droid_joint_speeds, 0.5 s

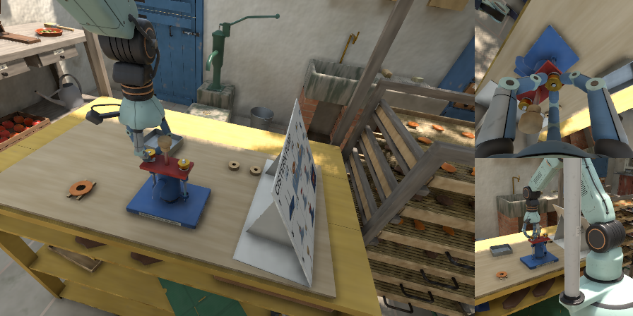R joints -8 23 106 -1 46 -6, 468 63 188, 0 0 -100, 97 24 0, 24, tips 0 -20 145, 16 10 145, -18 10 145. Torso joints 314. Base. Camera 85 -206 547, 77 10 -63, 21 -97 11

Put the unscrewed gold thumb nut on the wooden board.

[0.00, -0.08, -0.05, 0.00, 0.13, -0.12, 0.94, 0.000, -0.001, 0.001, -0.001, 0.001, 0.000, 0.003, 0.001, -0.001, 0.000, 0.000, 0.000, 0.000]
